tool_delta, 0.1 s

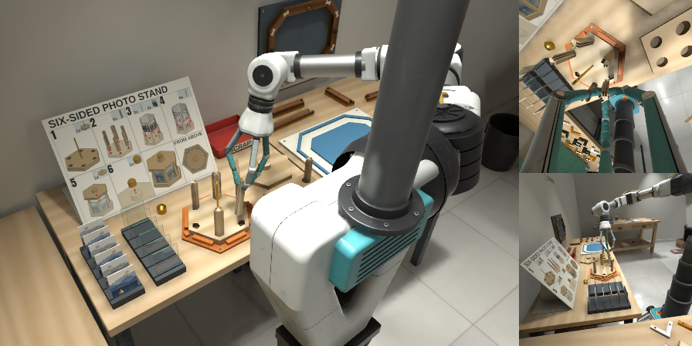R -19 784 889, -17 96 -22, 91 7 -41, 12, tips 0 -13 199, 11 6 198, -10 6 199. Camera 937, 2 64 77, 100 -3 0

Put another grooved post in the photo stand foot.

R502502502501499500488t500508497i494494498m508492496
